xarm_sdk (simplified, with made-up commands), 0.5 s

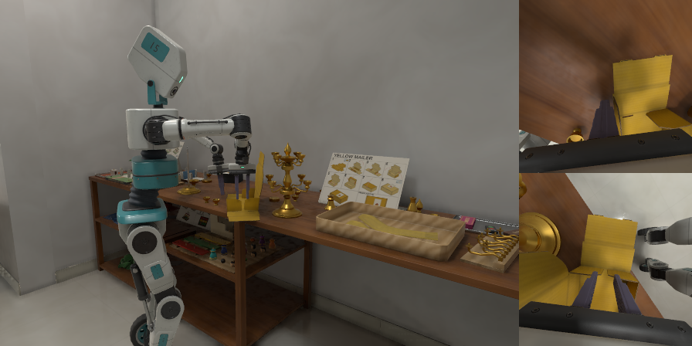R 446 -40 80, 0 0 -100, -96 26 0, 38. L 425 269 32, 5 -23 -97, 97 -24 10, 0. Base. Camera -58 -1588 483, 35 92 -17, 93 -36 0
right.set_servo_cartesian([445.8, -39.5, 80.4, -179.9, 0.1, -105.2])
right.set_gripper_position(254)
left.set_servo_cartesian([424.7, 269.3, 32.1, 173.9, 12.2, 74.9])
left.set_gripper_position(0)
base.move(0.0, 0.0, 0.0)

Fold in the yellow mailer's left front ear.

right.set_servo_cartesian([447.6, -41.5, 74.3, -180.0, -0.1, -105.3])
right.set_gripper_position(261)
left.set_servo_cartesian([474.7, 241.1, 30.1, 177.6, 12.0, 74.7])
